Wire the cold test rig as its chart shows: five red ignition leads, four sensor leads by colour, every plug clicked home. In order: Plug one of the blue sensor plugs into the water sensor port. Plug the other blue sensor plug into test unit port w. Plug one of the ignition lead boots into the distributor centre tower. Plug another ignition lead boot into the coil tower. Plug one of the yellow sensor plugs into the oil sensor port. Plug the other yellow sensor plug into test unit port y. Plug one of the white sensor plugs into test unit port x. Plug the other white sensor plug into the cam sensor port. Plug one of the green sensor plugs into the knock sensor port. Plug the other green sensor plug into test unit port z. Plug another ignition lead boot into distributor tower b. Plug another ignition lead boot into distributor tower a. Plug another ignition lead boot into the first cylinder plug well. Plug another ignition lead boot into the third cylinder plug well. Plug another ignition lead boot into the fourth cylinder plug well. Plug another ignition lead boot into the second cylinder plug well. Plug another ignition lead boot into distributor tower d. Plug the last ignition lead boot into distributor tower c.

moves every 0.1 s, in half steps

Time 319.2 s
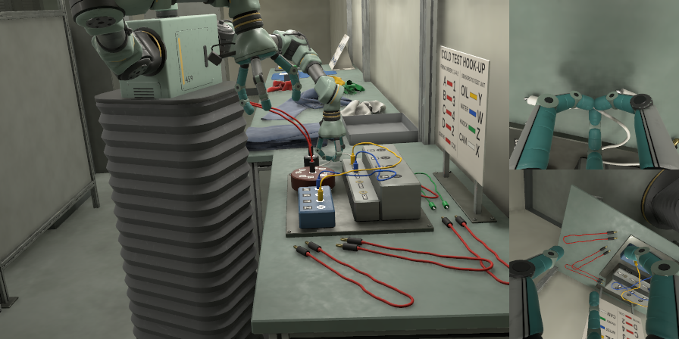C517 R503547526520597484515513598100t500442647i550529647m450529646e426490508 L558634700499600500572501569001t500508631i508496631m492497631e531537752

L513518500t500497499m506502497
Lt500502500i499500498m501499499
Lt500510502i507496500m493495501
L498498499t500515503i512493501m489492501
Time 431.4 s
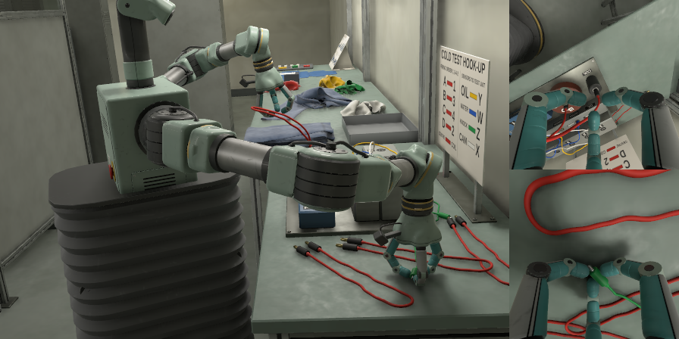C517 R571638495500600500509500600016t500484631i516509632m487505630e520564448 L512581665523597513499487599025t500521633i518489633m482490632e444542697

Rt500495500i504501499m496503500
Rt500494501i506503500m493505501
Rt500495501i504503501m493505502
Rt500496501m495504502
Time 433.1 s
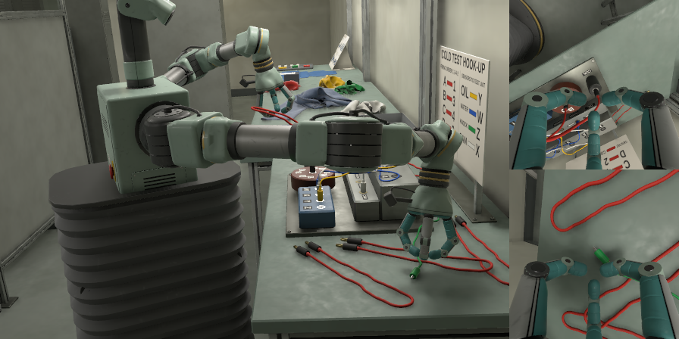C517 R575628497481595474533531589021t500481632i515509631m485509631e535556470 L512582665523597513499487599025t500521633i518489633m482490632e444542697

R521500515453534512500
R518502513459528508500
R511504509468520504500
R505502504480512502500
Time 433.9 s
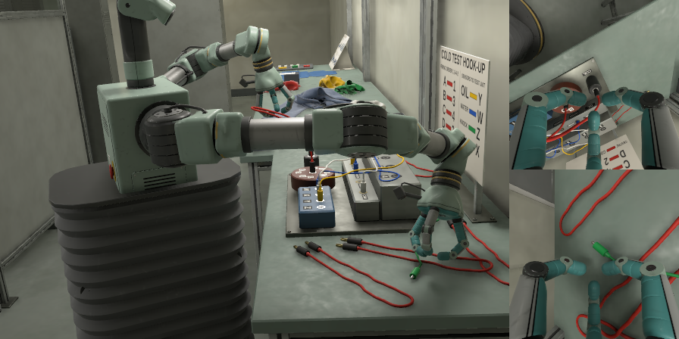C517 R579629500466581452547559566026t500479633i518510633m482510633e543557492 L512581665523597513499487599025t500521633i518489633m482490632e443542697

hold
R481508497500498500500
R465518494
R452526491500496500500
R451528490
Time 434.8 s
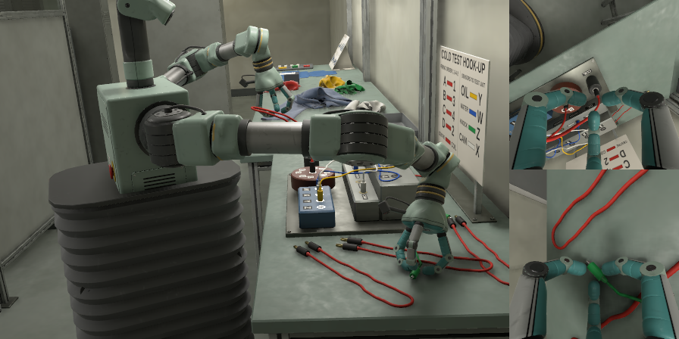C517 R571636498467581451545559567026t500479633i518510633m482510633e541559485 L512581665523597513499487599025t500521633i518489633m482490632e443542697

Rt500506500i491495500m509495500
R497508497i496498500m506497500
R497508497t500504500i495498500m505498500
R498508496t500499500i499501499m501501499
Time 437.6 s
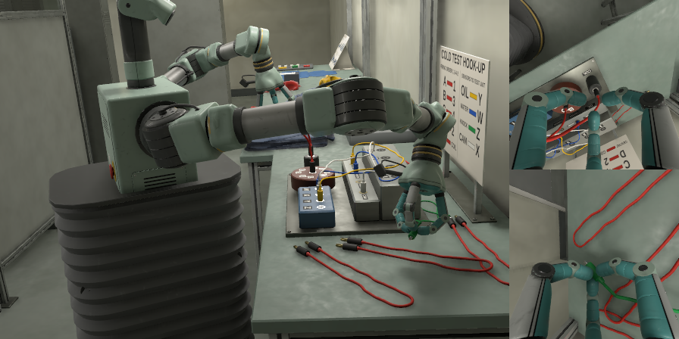C517 R571613501473584454551553567009t500489629i513505632m487505632e538542481 L512582665523597513499487599025t500521633i518489633m482490632e443542697

R487380589512516461500
R487396605515518458500t500502500i485496489
R488412616516520456500
R486426625516520456500m515496489
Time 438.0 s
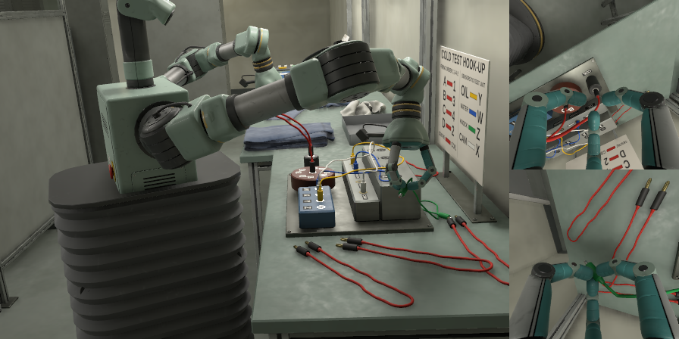C517 R570595517489592462568534565009t500489629i512505632m487505632e535527483 L512582665523597513499487599025t500521633i518489633m482490632e443542697

R485438629518520457500
R484448633521520457500t500501500
R484458636523520457500
R484468636523520457500
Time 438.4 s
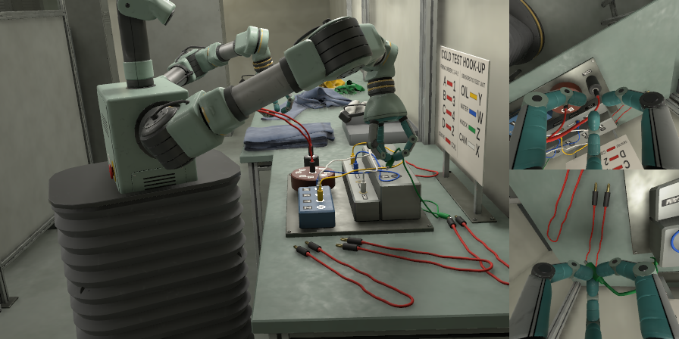C517 R568587539508596472580510559009t500489629i512505632m487505632e533519492 L512582665523597513499487599025t500521633i518489633m482490632e443542697

R484476639525520458500t500501501e502478575
R484484639526520460500e502486581
R484492639529518459500
R484502639529518459500
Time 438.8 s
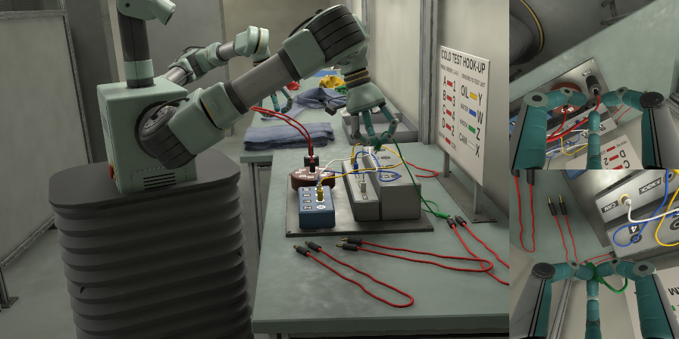C517 R567584559526595482586487550009t500489629i512505632m487505632e533515504 L512582665523597513499487599025t500521633i518489633m482490632e443542697

R484510639531518461500
R484518636531520461500i484496488m516497489
R485530632534518460500
R486542627536518460500
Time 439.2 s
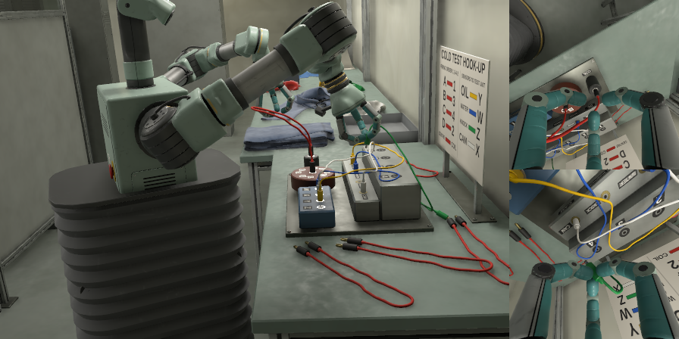C517 R565586585547588494584458534009t500489629i512505632m487505632e532514521 L512582665523597513499487599025t500521633i518489633m482490632e443542697

R486558619538516461500i484497488
R488576607538516461500e501558603
R490584583533514467500t500500501
R493582554526510475500
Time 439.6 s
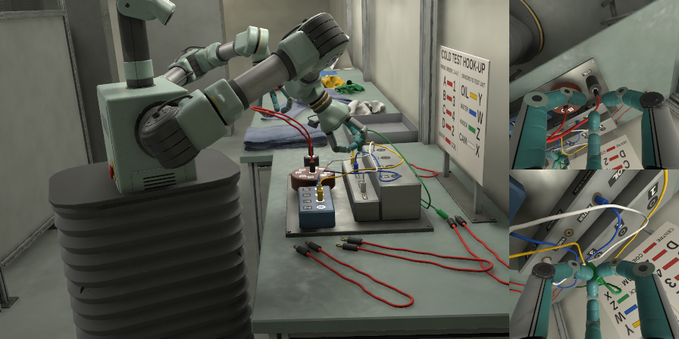C517 R563597604564576505575436516009t500489629i512505632m487505633e531520537 L512582665523597513499487599025t500521633i518489633m482490632e444542697

R495570527
R496558507509502492500
R497548497t500505498i486494490m515494490
R498540493
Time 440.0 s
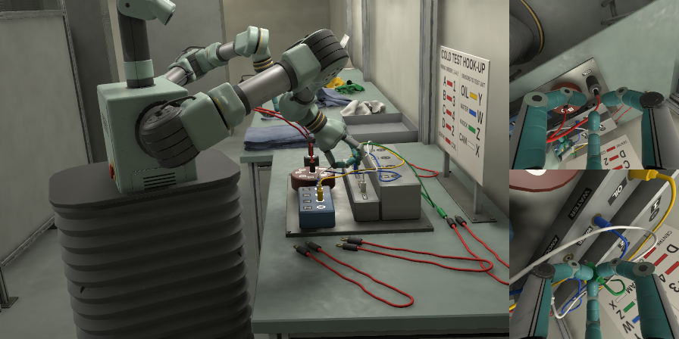C517 R563607607569572508571430509009t500489629i512505632m487505633e532528543 L512582665523597513499487599025t500521633i518489633m482490632e444542697

R497530485
R497518476i485494490
R496506471
R498500472
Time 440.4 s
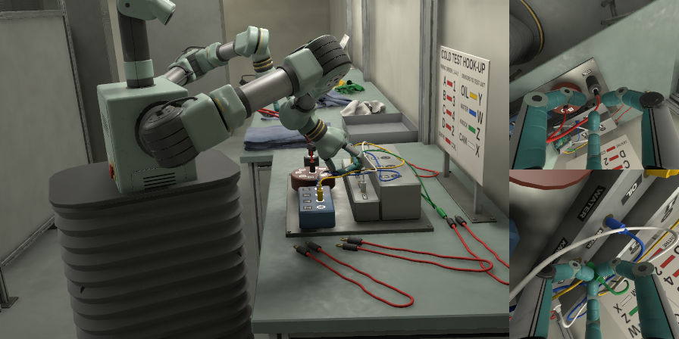C517 R563612605569572509571430509008t500491629i512505633m487505633e533530542 L512582665523597513499487599025t500521633i518489633m482490632e444542697

R497496479
hold
hold
hold
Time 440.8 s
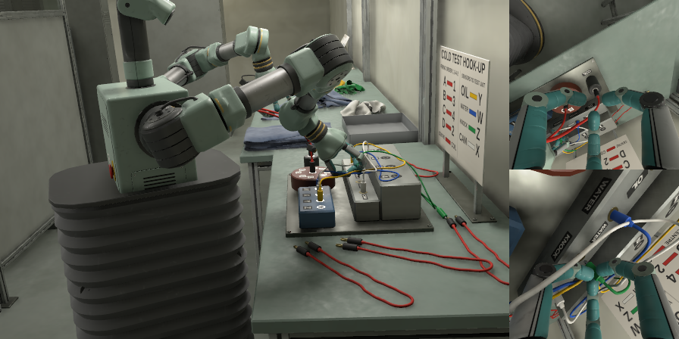C517 R563612603569571509571430509008t500491629i512505633m487505633e534530540 L512582665523597513499487599025t500521633i518489633m482490632e444542697

hold
hold
hold
R500496494
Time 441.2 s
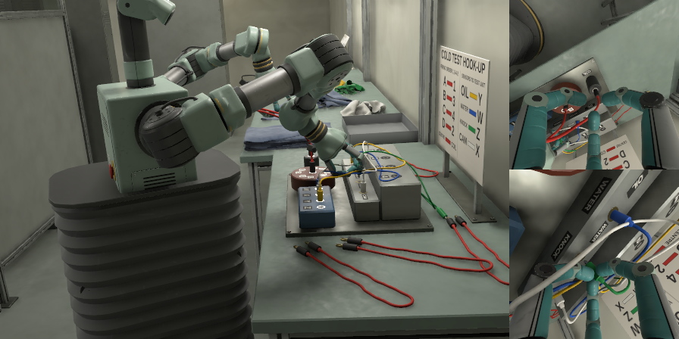C517 R563612602569571509571430509008t500491628i512505633m487504633e534530540 L512582665523597513499487599025t500521633i518489633m482490632e444542697

hold
hold
R498498496
hold
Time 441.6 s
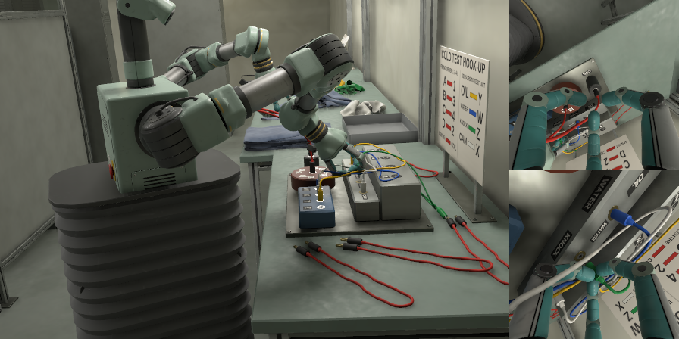C517 R563612602569571509571430509007t500492628i512505634m487504634e534530540 L512582665523597513499487599025t500521633i518489633m482490632e444542697

hold
hold
hold
hold
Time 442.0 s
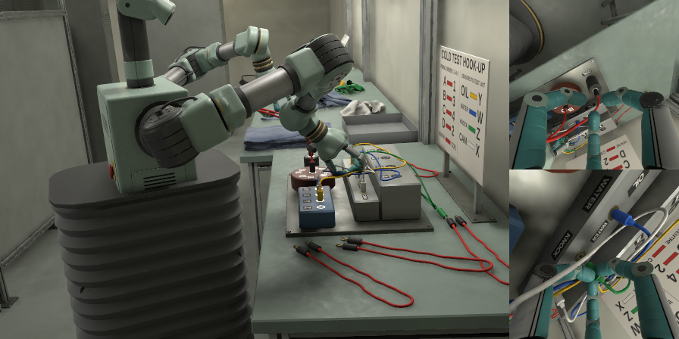C517 R563612602569571509571430509007t500492627i512504634m487504633e534530540 L512582665523597513499487599025t500521633i518489633m482490632e444542697

hold
hold
hold
R496502499t500503500i485494489m516494489
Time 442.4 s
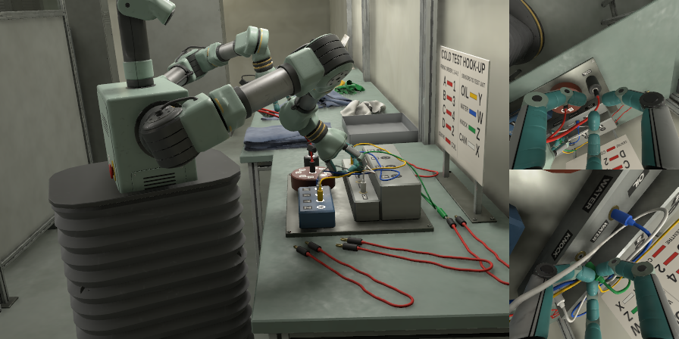C517 R563612602569572509571430509007t500492627i512504634m487504633e534530540 L512582665523597513499487599025t500521633i518489633m482490632e444542697

R493508499
R496512499
R500512497
R505510494
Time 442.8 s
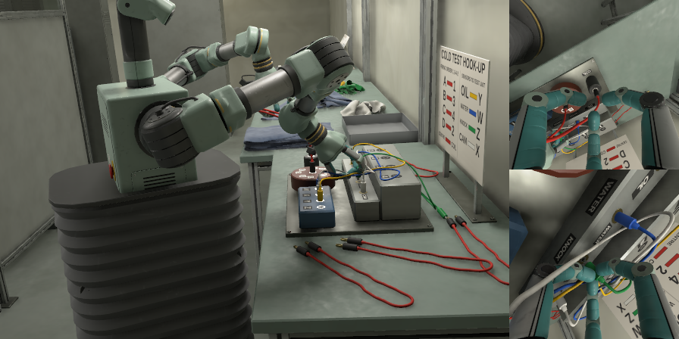C517 R562614602569571509571430509006t500493627i512504634m487504634e534531540 L512582665523597513499487599025t500521633i518489633m482490632e444542697

R506506492
R505504494
R501502496
R497502497
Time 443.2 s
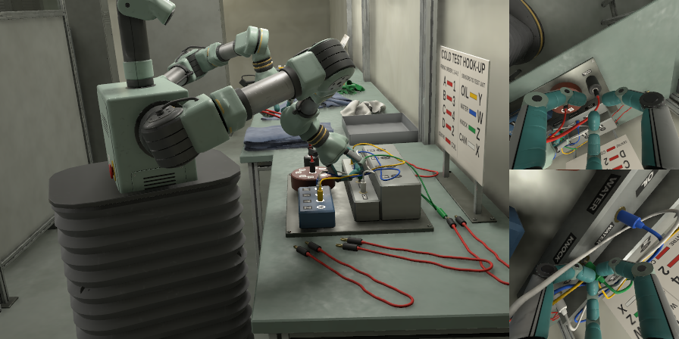C517 R563615602569572509571430509006t500493627i512504634m488504634e535532540 L512582665523597513499487599025t500521633i518489633m482490632e444542697

R497504497499500502500
R497504497498500512500
R497502497496500523500
R495500496497500531500
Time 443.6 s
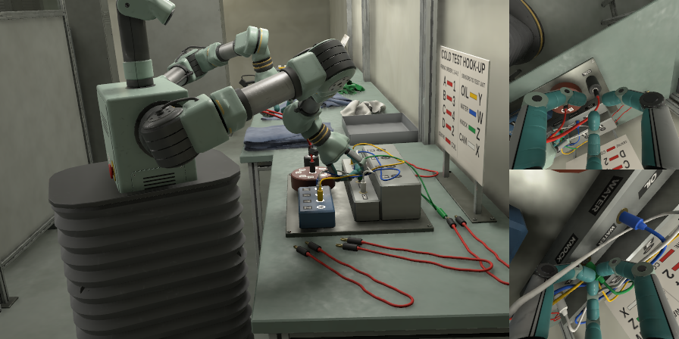C517 R563615602565576508575435510006t500493628i512505634m487504634e535532539 L512582665523597513499487599025t500521633i518489633m482490632e444542697

R494500498496500536500t500502500i485494489m515494489
R494500498497500537500
R493500499496500539500i486494490m515495490
R493502499496500539500t500501500m514495490
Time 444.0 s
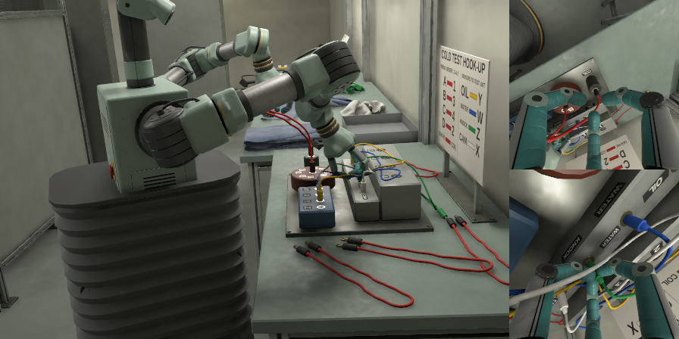C517 R562616602548587506587451511007t500493629i512505634m487504634e537533535 L512582665523597513499487599025t500521633i518489633m482490632e444542697

R493502499496498539500t500501500i487494491m514495491
R491502498496498539500i487495492m513496492
R491502498497498537500i488495492
R493502499498500527500t500501500m512496492
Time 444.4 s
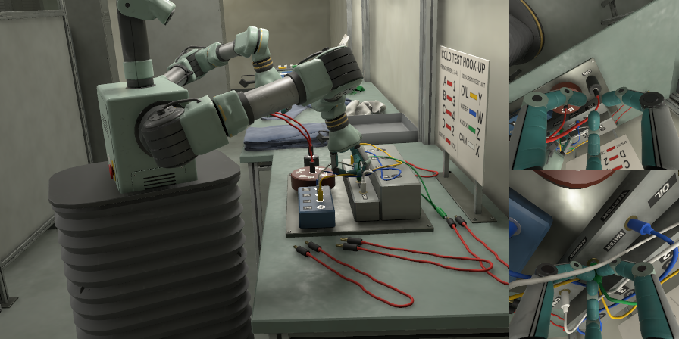C517 R562616602532595504594467513007t500492630i512505634m487504634e538535533 L512582665523597513499487599025t500521633i518489633m482490632e443542697

Ri489496493m512496493
R496504499499500507500t500500501m511497493
Ri490496494m510497494
hold
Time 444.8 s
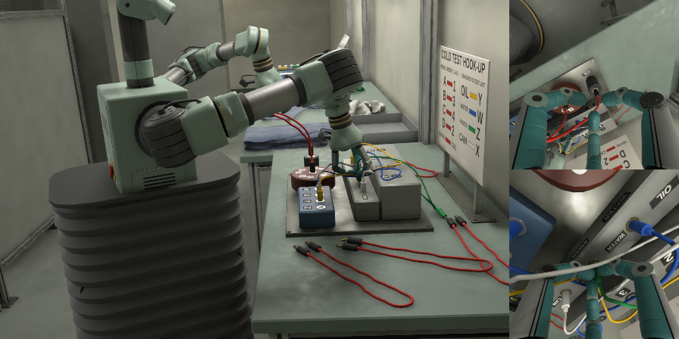C517 R561616602526596503596474513008t500492631i512505634m487504634e538536533 L512582665523597513499487599025t500521633i518489633m482490632e443542697

Ri491497495m510498495
Rt500499500m509498495
Ri492498496
Rm508498496
R497502497499500504500t500499500i493498496m507499496
R497502497498500512500t500496501i497501497m504501497
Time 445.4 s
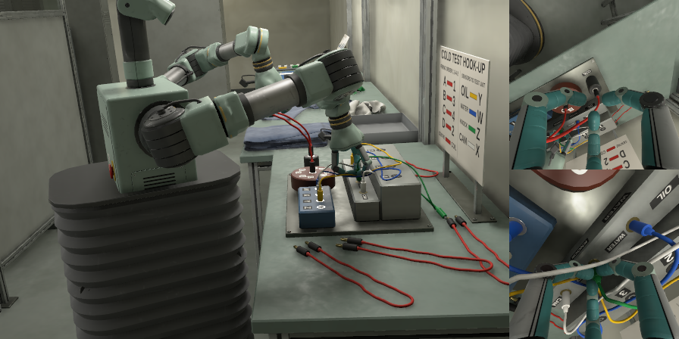C517 R561616602526597503596474513009t500491631i512505634m487504634e538537533 L512582665523597513499487599025t500521633i518489633m482490632e443542697

R501502498497500519500t500493502i501503498m499503498
R507500498498500524500t500493502i503504499m498504499
R511498499496500526500m498504499
R513498498498500524500t500498500
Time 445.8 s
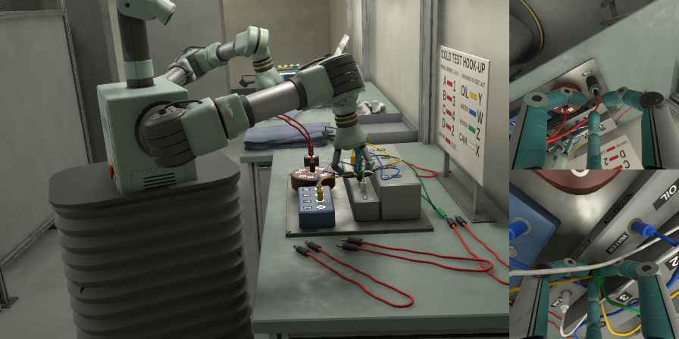C517 R562616602514599502598485513017t500483633i515508633m486507632e539540534 L512582665523597513499487599025t500521633i518489633m482490632e443542697

R511496499499500517500i502502500m498503500
Ri501501500m498504501
R505498497
Rm498506502
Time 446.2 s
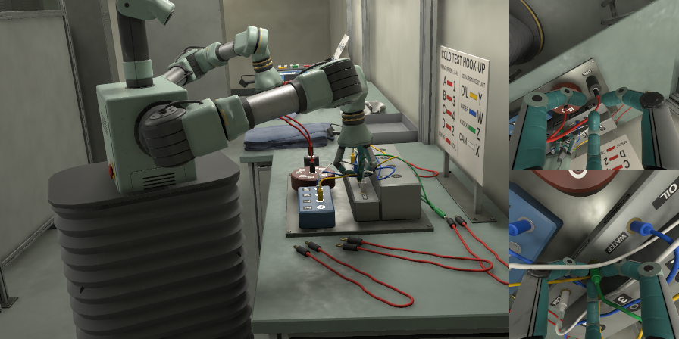C517 R562616602507600501599493513018t500483632i516509633m485506631e539542535 L512581665523597513499487599025t500521633i518489633m482490632e444542697

Rt500505500i496497500m503502502
Rm503501502
R501498496t500505500i496497500m504501501
R498500496t500504500i499500500m499504501
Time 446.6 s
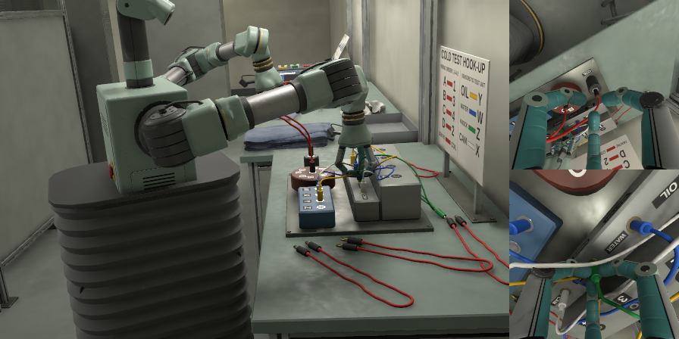C517 R563616602507600501599493512011t500487632i513507633m487504632e539542535 L512582665523597513499487599025t500521633i518489633m482490632e444542697

R495502496t500504500
R495506496t500503498i494497496m506500498
R497510497t500509493i484491488m516493490
R498514496t500515488i477486479m523489481
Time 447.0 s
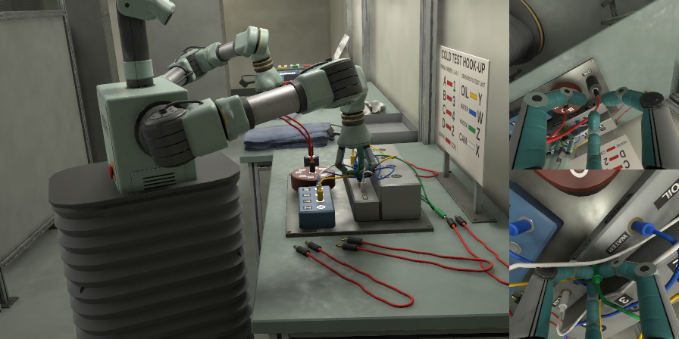C517 R562617602507600501599493513009t500490632i513507633m488505632e539542535 L512582665523597513499487599025t500521633i518489633m482490632e444542697

R498518499t500516486i475486476m525488477
R498522499i475486477m525488478
R498522499
R498522499
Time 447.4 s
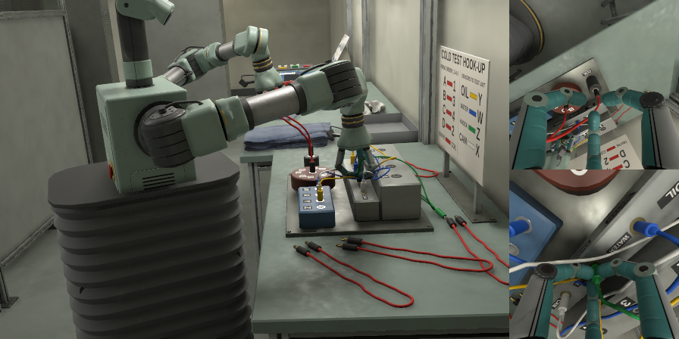C517 R562618602507600501599492513008t500491631i512507632m488505631e539543535 L512581665523597513499487599025t500521633i518489633m482490632e444542697

hold
hold
R498514499
R498506499
R498502499
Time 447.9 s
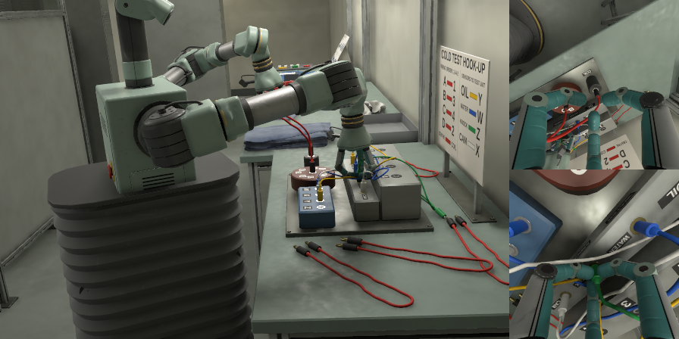C517 R562618602508600501599492512008t500491631i512507632m488505631e539543535 L512581665523597513499487599025t500521633i518489633m482490632e444542697

R498498499
R498496499
hold
hold
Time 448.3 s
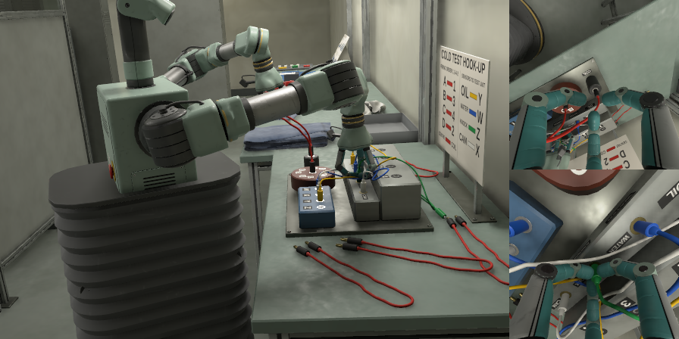C517 R562618602507600501599493512008t500490632i512506632m488504632e539542535 L512582665523597513499487599025t500521633i518489633m482490632e444542697

Rt500517486
Rt500511490i480489483m520491484
Rt500501497i492496494m508498495
Rt500493500i502502499m498504500
Rt500492501i503503500m497505501
Rt500492502i503503501m497506501
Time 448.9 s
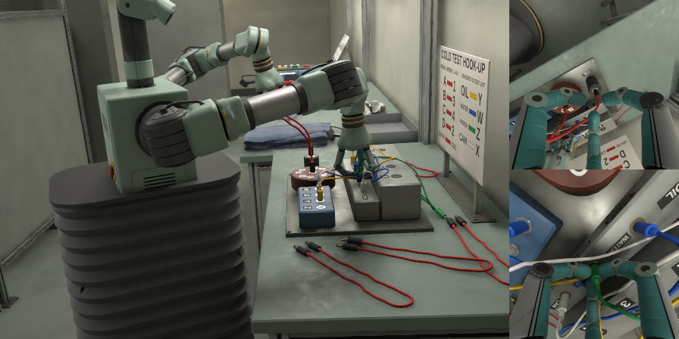C517 R562618602507600501599493513014t500485632i513508632m486505631e539542535 L512582665523597513499487599025t500521633i518489633m482490632e443542697

Rt500497501i503502501m497506501
Rm498506501
R503496497t500499500i503502500m497506501
R501484496t500499500i503502500m497506502
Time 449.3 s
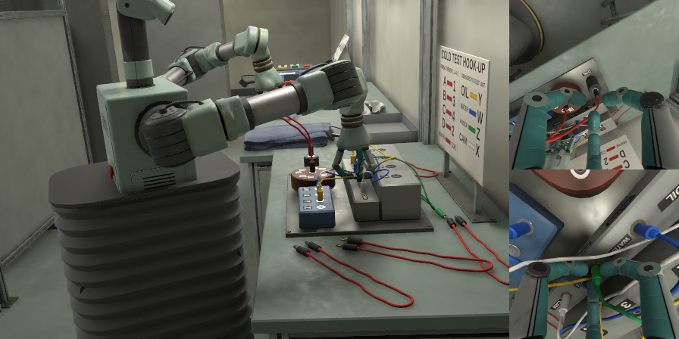C517 R561618602507600501599493513020t500482633i516509633m485507632e539542535 L512582665523597513499487599025t500521633i518489633m482490632e443542697

R501468496m497507502
R500442494m497507502
R498418493500498500500
R497394482498490499500i499500500
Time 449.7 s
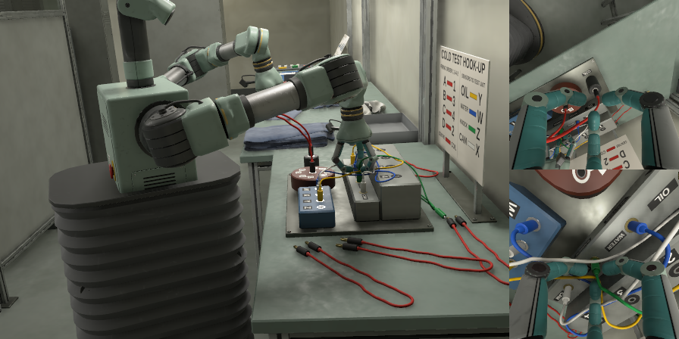C517 R562613602507600501599493513025t500481633i518511633m483512633e538538534 L512582665523597513499487599025t500521633i518489633m482490632e444542697

R495378469500482497500i499499500m500499500
R495380444500470494500t500502499i497498498m502495498
R495390422498462493500t500505497i494496496m506493495
R498408401496458492500t500501499i498499499m501497498
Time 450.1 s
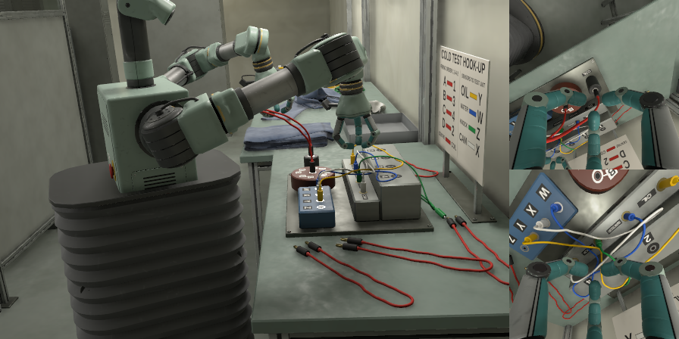C517 R561593595510600502596490526020t500483632i515509631m484510631e537527526 L512582665523597513499487599025t500521633i518489633m482490632e443542697

R497424390495456493500t500498501i501501501m500500501
R497438380494454492500
R495450376494454492500i502501502
R495460373495454490500i501500501
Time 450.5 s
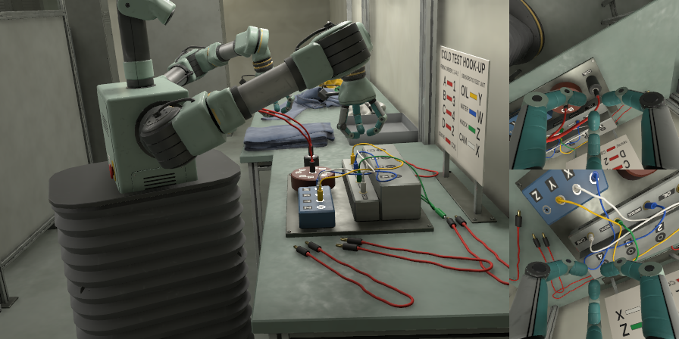C517 R561582577514599502586487550022t500481632i516510632m484510632e537522507 L512582665523597513499487599025t500521633i518489633m482490632e443542697

R495468370494454492500
R496478368494454492500
R496484368492454491500
R496490368492454491500
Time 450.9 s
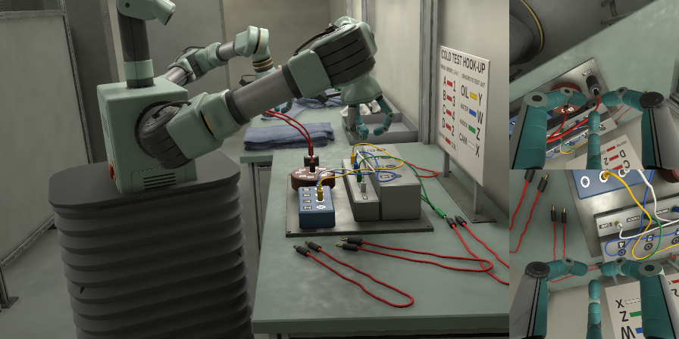C517 R561578557518598503570485570022t500481632i517509633m484510632e534523486 L512582665523597513499487599025t500521633i518489633m482490632e443542697

R495496370491452489500
R494506374489450491500
R495514383488450490500
R497520408489458491500
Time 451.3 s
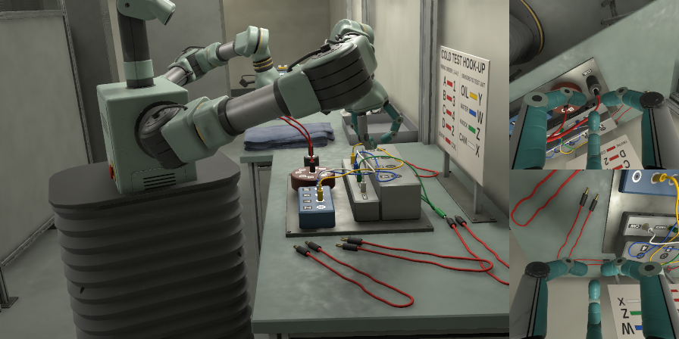C517 R561578536523597504547485587022t500481632i517509633m484510632e528530466 L512581665523597513499487599025t500521633i518489633m482490632e443542697

R498522438492468494500
R497518466495480496500
hold
hold
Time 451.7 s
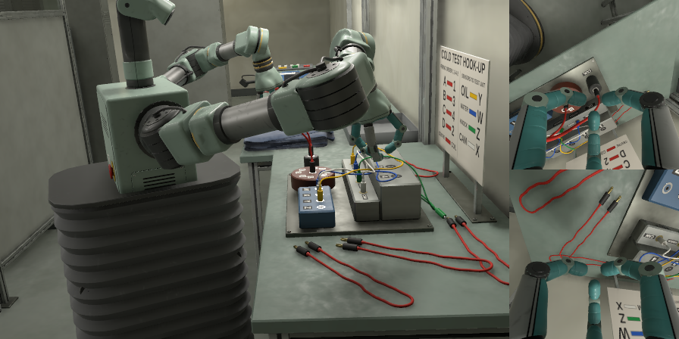C517 R561582528525597505533487594022t500481632i517509633m484510632e525535459 L512581665523597513499487599025t500521633i518489633m482490632e444542697

hold
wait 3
R497498500
R497498503
hold
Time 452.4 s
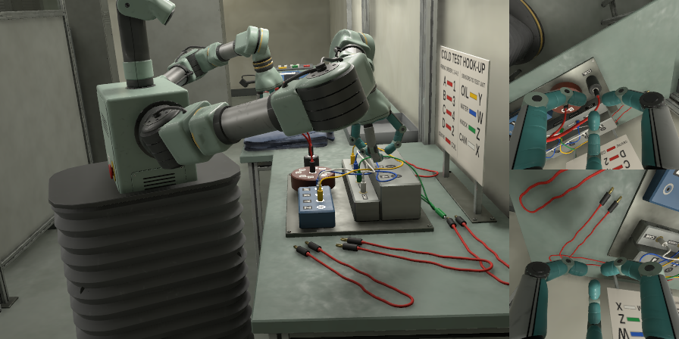C517 R561582528525597505533487594022t500481632i517509633m484510632e526535459 L512582665523597513499487599025t500521633i518489633m482490632e444542697

hold
hold
hold
B501502504
B506508517
